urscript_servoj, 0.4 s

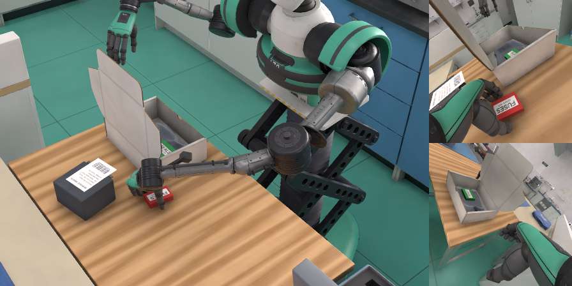R joints -17 43 59 110 90 -94 -50, 330 -498 154, 8 5 -100, 80 59 10, 80, tips 15 -1 124, 21 94 125, 4 94 125, -13 95 122, -27 95 107. L joints 80 17 -85 57 114 -66 -63, 535 -10 16, -18 0 -98, 7 100 -1, 62, tips 15 -9 125, 21 -84 125, 4 -86 125, -13 -84 122, -27 -84 111. Torso joints 209. Base. Camera 1076 1022 1144, -45 -63 -63, -81 59 0
servoj([-0.3043, 0.7488, 1.0322, 1.9155, 1.5667, -1.6453, -0.8712]) # right
rq_move(42) # right
set_thumb([0.015, -0.001, 0.124]) # right
set_index([0.021, 0.094, 0.125]) # right
set_middle([0.004, 0.094, 0.125]) # right
set_ring([-0.013, 0.095, 0.122]) # right
set_little([-0.027, 0.095, 0.107]) # right
servoj([1.3897, 0.2983, -1.4920, 0.9869, 1.9856, -1.1568, -1.0929]) # left
rq_move(92) # left
set_thumb([0.015, -0.009, 0.125]) # left
set_index([0.021, -0.084, 0.125]) # left
set_middle([0.004, -0.086, 0.125]) # left
set_ring([-0.013, -0.084, 0.122]) # left
set_little([-0.027, -0.084, 0.111]) # left
set_torso([0.209])
set_base([0.000, 0.000, 0.0000])

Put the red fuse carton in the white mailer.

servoj([-0.3036, 0.7501, 1.0314, 1.9160, 1.5666, -1.6450, -0.8696]) # right
rq_move(41) # right
set_middle([0.004, 0.095, 0.125]) # right
servoj([1.3889, 0.2968, -1.4953, 0.9809, 1.9827, -1.1599, -1.0932]) # left
rq_move(121) # left
set_thumb([0.015, -0.014, 0.125]) # left
set_index([0.021, -0.077, 0.125]) # left
set_middle([0.004, -0.081, 0.125]) # left
set_ring([-0.013, -0.077, 0.122]) # left
set_little([-0.028, -0.087, 0.109]) # left
set_base([0.000, 0.000, 0.0001])
